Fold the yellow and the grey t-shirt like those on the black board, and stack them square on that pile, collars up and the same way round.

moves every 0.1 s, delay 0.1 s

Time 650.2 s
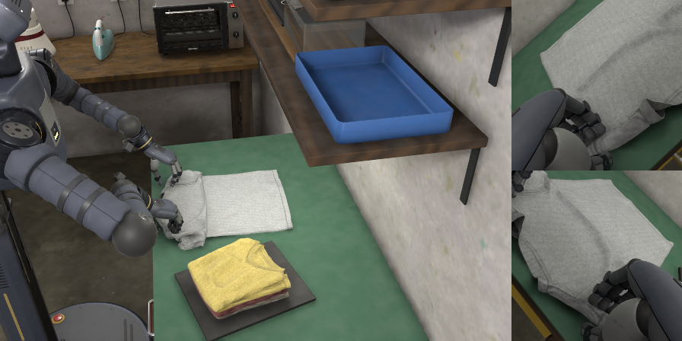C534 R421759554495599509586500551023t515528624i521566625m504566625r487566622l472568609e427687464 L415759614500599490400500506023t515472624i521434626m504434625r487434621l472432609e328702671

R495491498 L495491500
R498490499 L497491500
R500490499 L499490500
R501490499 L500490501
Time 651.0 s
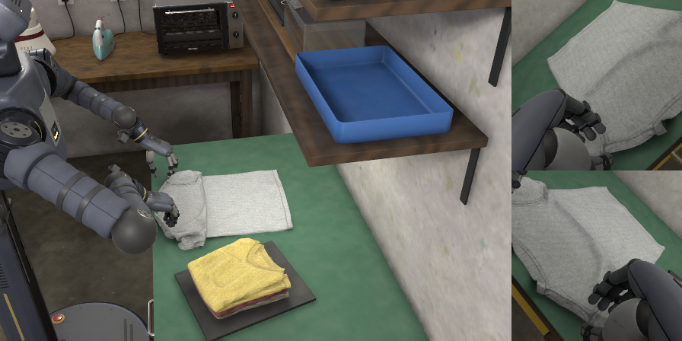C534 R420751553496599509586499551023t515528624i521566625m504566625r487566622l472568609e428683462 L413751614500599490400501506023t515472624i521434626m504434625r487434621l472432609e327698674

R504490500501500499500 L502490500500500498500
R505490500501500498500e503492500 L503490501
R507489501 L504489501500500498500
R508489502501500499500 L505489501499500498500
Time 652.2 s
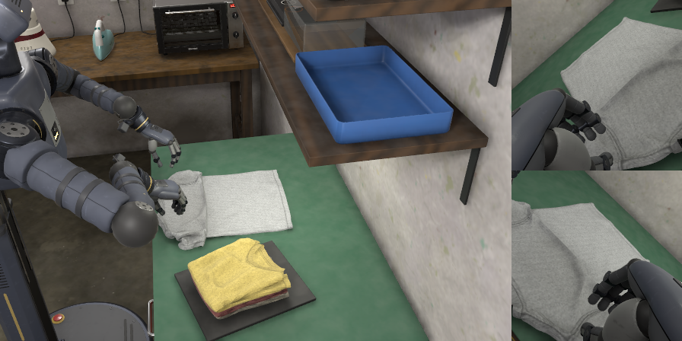C534 R427741554500599513586493551023t515528624i521566625m504566625r487566622l472568609e430677460 L416741615506599489400507506023t515472624i521434626m504434625r487434621l472432609e329694676

R500500501499496500500t500483500i500517500m500517500r501513500l500515500 L514500502501504500500t500517500i500484500m500483500r500485500l501486500
R501500502499493500500t500476500i500524500m500524500r500520500l500522499 L522500502501506500500t500524500i500477500m500476500r500479500l499480500
R501501503499491501500t500474500i500526500m500519501r500526500l500522496 L526500502501507501500t500525500i500474500m500475500r500475500l500479497
R501500504499491501500t500483501i500519500m500519500r500521500l500516495 L528500501501507501500t500520500i500481500m500481500r501480500l500484495
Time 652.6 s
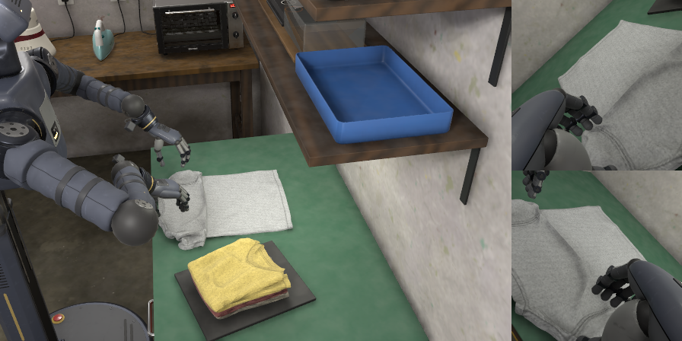C534 R427741555499599511581494558063t515508625i521587626m504586626r488583622l472589609e430675460 L423741616505599490401506513062t515491625i521414626m504414626r487416622l472413610e333696676

R500500504499490500500t500488500r500514499l500509496 L527500500502508500500i500489499r500487500l501490496
R500500505499490500500r500505499 L526499498502508500500l500494497
R500500506499490500500 L525499497501508500500
R500499507499490500500e506488506 L524500497501508500500
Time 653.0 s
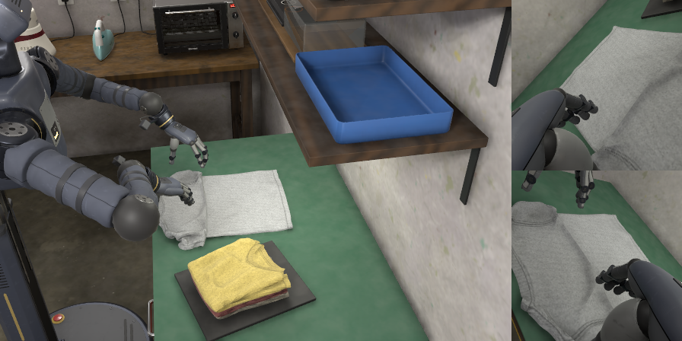C534 R427741557497600509572495569093t515493625i521601625m504601626r487601622l472601604e431672460 L435741616503600492403504525093t515507624i521399625m504400626r487399622l473400605e344698674

R500499508499489500500 L523500496501508500500
R500500508499489500500 L521499495501508500500
R500500508499489499500 L520499494501508500500
R500500509499489499500 L519500492502508500500
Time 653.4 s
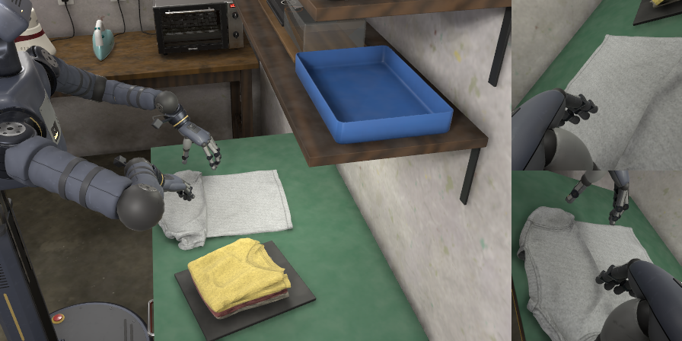C534 R427741560496600507560497580094t515492624i521601625m504601626r487602622l472601604e433668462 L445741614501600493407503537093t515507624i521399625m504399626r487398622l472399604e354699671

R500501511499489499500 L518501489502508499500
R499502514499488499500 L519502486501509499500
R499503515499487498500 L519503483501510499500
R499503517499487498500 L519503481502509499500
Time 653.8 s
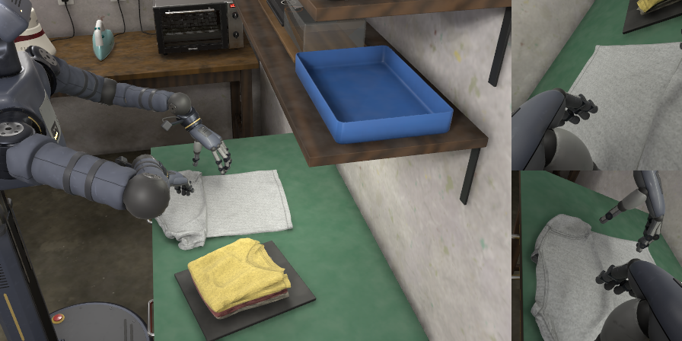C534 R427742565497600505544497590094t515492624i521601625m504601626r487602622l472601604e436664468 L454742609501600495413503549093t515507624i521399625m504399626r487398622l472399604e364701666

R499504517499487498500 L518504479502509500500
R499505517499487499500e508488525 L517505479501509500500
R500505518499487499500e508485526 L516506479501509499500
R500506517499487499500e506488526 L515506481501509499500
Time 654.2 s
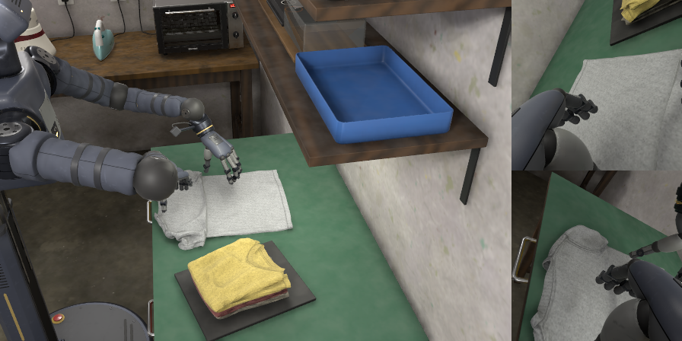C534 R426744573499600503525498597094t515492624i521601625m504601626r487602622l472601604e439660477 L462744600501600498421502561093t515507624i521399625m504399626r487398622l472399604e374702659

R499508515499488499500e505489524 L513507483501509499500
R499509513500489499500 L511508486500508499500
R500510511500490499500 L508511489500507500500
R501513509500491500500 L506513492500506500500
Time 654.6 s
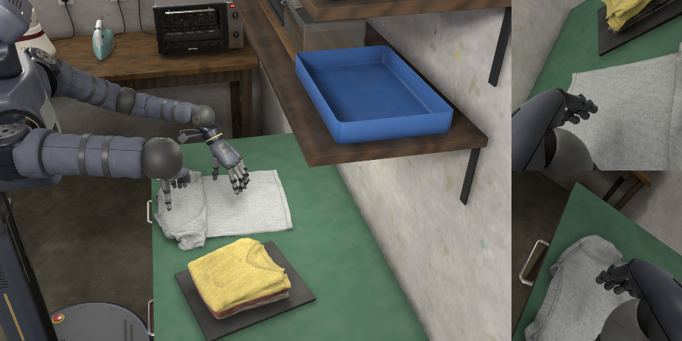C534 R426748579500600502507498600094t515492624i521601625m504601626r487602622l472601604e441656489 L467748593501600499430502571093t515507625i521399625m504399626r487398622l472399604e382703652

R501517506500492500500 L504517494500505500500e504500490
R500515504500495500500 L503515496500503500500
R500511503500497500500 L502511498500502500500
R500506501 L500506499
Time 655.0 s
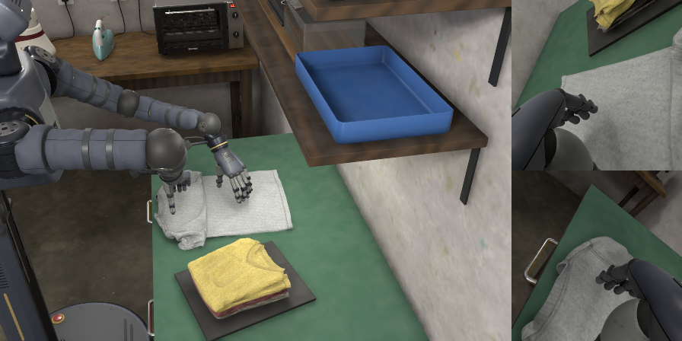C534 R427754582500600501497499600094t515492624i521601625m504601626r487602622l472601604e442655497 L469754591501600499435501576093t515507625i521399625m504399626r487398622l472399604e384703648

hold
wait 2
L500500500
hold
R499502500 L500502500
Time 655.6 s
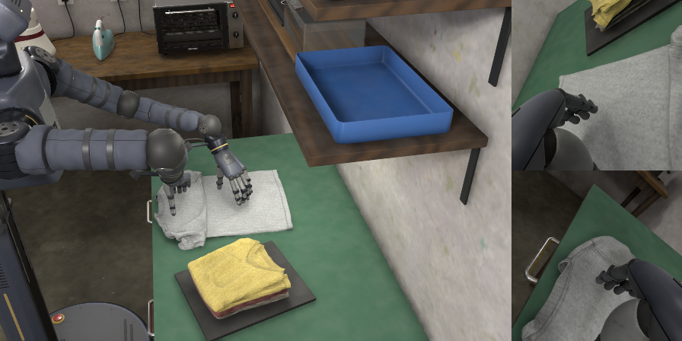C534 R427755582500600502496498600094t515492624i521601625m504601626r487602622l472601604e442656498 L469755591501600499435502576093t515507624i521399625m504399626r487398622l472399604e385704647

R499505500 L500504500
R500509500 L500507499
R501511500 L500509499
R500510500 L500509500
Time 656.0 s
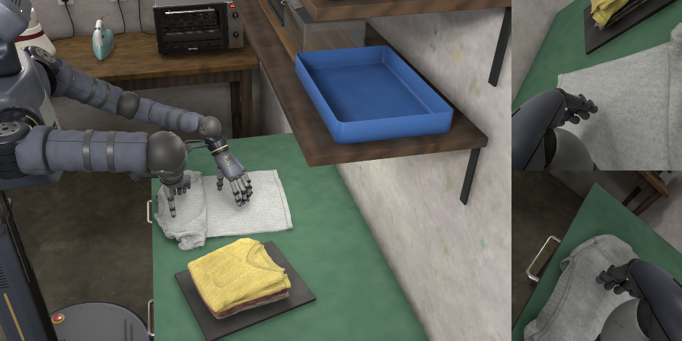C534 R426757582500600501496499600094t515492624i521601625m504601626r487602622l472601604e441658498 L469757591501600499435502576093t515507624i521399625m504399626r487398622l472399604e384704646

R500508500 L500508500
R500506501 L499506500
R499505500 L499504500
Rt500501500
